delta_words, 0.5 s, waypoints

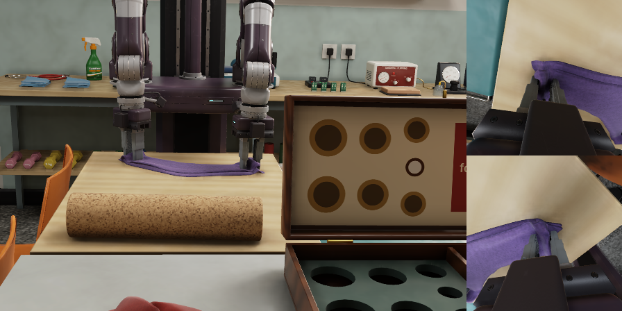R -249 395 1466, 3 100 -3, -78 4 63, 25. L 55 395 1408, -3 100 -1, -96 -4 -28, 24. Base. Camera 1211, 1 26 97, 100 -3 0

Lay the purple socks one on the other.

R right 11 down 3 near 8 tipaway 0 close 19 L left 14 down 3 near 4 tipaway 0 close 17
